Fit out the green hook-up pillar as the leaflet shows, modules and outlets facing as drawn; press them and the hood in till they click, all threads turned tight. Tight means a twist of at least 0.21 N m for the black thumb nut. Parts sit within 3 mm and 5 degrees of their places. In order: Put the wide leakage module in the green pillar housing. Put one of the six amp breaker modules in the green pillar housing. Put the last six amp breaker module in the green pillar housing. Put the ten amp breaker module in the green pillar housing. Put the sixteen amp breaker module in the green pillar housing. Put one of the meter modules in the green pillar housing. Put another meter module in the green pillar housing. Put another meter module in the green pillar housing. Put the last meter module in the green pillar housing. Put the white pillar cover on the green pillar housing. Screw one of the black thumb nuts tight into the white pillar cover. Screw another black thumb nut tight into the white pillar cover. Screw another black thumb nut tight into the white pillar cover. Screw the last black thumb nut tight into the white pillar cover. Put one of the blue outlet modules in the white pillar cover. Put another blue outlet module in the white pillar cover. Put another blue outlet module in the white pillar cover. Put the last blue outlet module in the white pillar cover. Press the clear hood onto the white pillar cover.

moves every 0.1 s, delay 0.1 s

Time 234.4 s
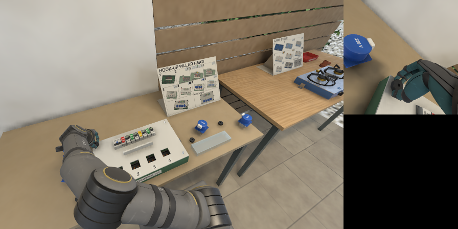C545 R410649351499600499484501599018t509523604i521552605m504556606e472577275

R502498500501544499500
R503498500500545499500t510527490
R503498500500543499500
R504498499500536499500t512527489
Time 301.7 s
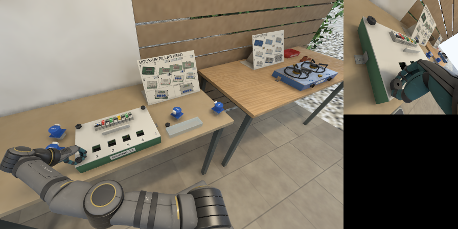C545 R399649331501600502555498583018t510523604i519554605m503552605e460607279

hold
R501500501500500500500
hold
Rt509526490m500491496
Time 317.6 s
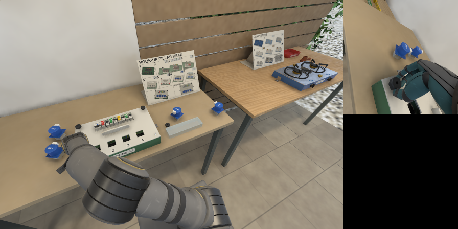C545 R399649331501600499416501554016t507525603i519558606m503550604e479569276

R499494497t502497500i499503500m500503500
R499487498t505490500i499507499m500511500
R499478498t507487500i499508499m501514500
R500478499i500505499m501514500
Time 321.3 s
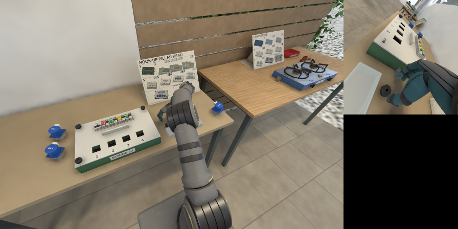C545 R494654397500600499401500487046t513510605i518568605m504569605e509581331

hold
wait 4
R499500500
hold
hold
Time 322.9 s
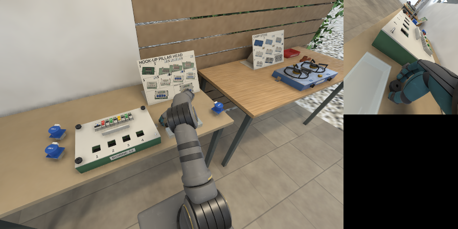C545 R494664396500600500401500487033t513516605i518561605m504562605e509585333

Rt500504500i500496500m500495500
Rt500504500i500496500m500495500
Rt500505500i500496500m500495500
Rt500505500i500495500m500495500
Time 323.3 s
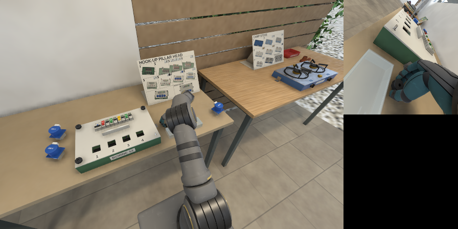C545 R494666396500600500401500487024t513520605i518556605m504556605e509586333

Rt500501500i500499500m500499500
Rt500507498i500497499m500498499
Rt501514496i499493497m500497498
Rt501518495i499490497m500495498
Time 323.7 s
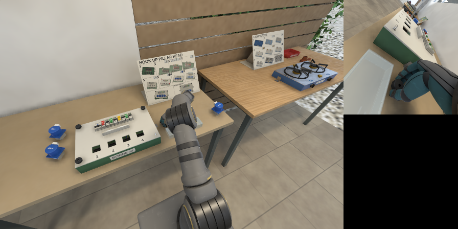C545 R494666396500600500401500487021t513521605i518555605m503555605e509586333

Rt501516495
Ri500490497m500493498
hold
Ri500489497
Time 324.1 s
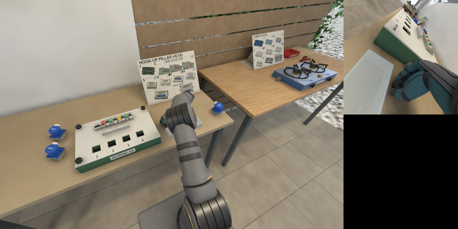C545 R494666396500600500401500487019t513523604i518555605m503555605e509586333

hold
hold
R500487500
R500473500
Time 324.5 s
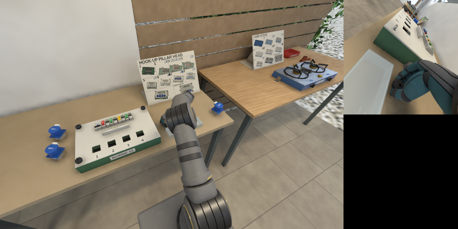C545 R494665396500600500401500487019t513522604i518554605m503555605e509585333

R500456500
R499446498
R496442491500499500500
R491446481500498500500
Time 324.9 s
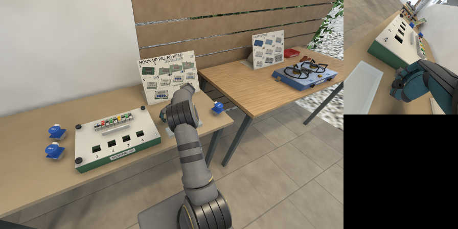C545 R494652396500600501401500487019t513522604i518554605m503555605e509581330

R483459467500497500500e492466467
R476473455500496500500e490465461
R472486446499496501500e492466457
R471494444499496501500
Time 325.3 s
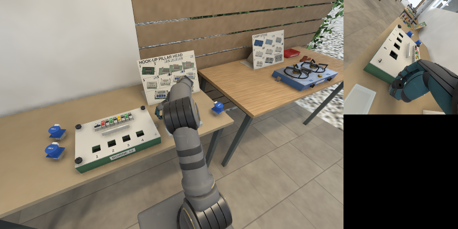C545 R489639386500600501401500484019t513522604i518554605m503555605e508570321

R475498450499496500500
R480500460
R487500475500497500500
R493500487
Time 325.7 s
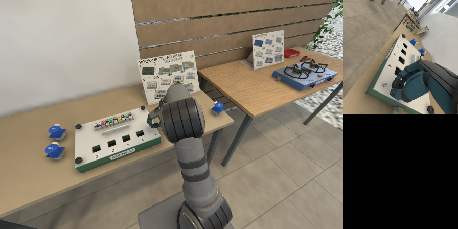C545 R481638370499600501402500480019t513522604i518554605m503555605e508560307

hold
R500500499499500500500
hold
hold
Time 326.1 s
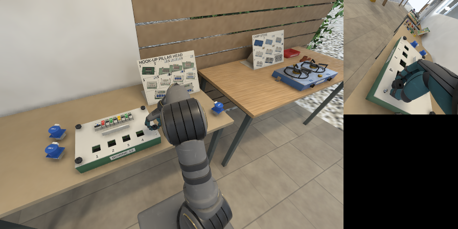C545 R480638368499600501402499479019t513522604i518554605m503555605e508559306

R500501501
R500504501501500499500
R500510501
R500516500
R500518500
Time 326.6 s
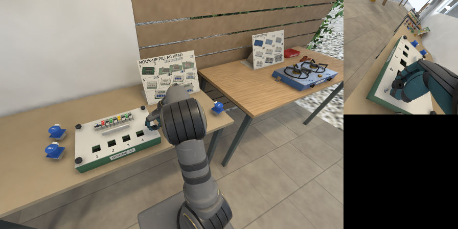C545 R480640369500600501402500479019t513522604i518554605m503555605e508560306

R500516500
hold
R500505500
hold
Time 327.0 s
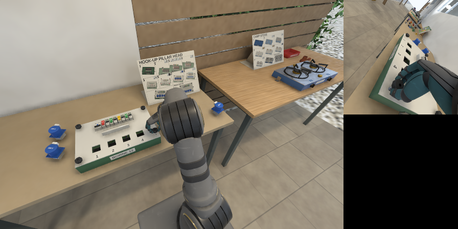C545 R480645369500600501402500479019t513522604i518554605m503555605e507561308

hold
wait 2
R501502500
R501504500
R500505501
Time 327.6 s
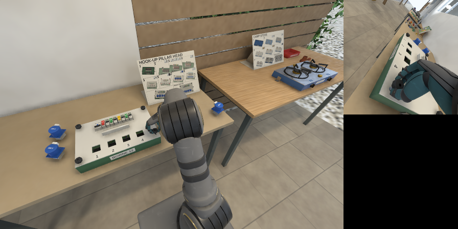C545 R480646369500600501402500479019t513522604i518554605m503555605e506561308

R500506501
R500506501
R501506500
R501506500t500515496m501493497
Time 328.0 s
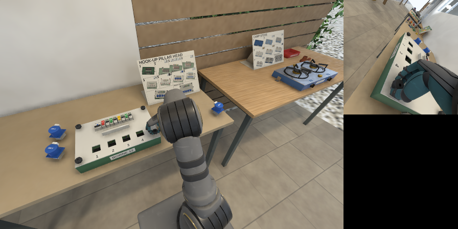C545 R480647369500600501402500479019t513522604i518554605m503555605e506562309

R501506500
hold
hold
hold
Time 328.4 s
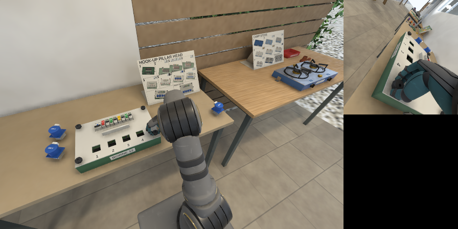C545 R480649369500600501402500479019t513522604i518554605m504554605e506562309

R501501501500508500500
R500501501500517500500
R500501501500531500500
R500501501500542501500
